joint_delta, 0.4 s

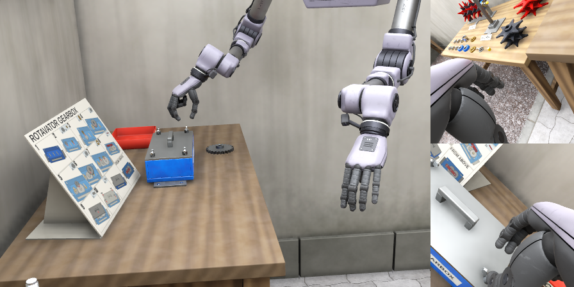R joints -35 37 118 -6 -63 72, 303 -464 969, 0 0 -100, 73 -69 0, 34, tips 16 25 123, 23 73 125, 5 75 125, -11 40 65, -27 38 59. L joints 19 -3 71 -4 -53 1, 596 243 916, 0 0 -100, -100 0 0, 96, tips 15 12 123, 26 -105 124, 5 -106 125, -16 -106 122, -40 -102 103. Torso joints 635. Base. Camera 1624 567 1369, -79 -54 -29, -55 83 -5

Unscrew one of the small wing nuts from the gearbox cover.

R529449466461463536484t500506499i500496500m500496499r500500500l500500500 B500500500
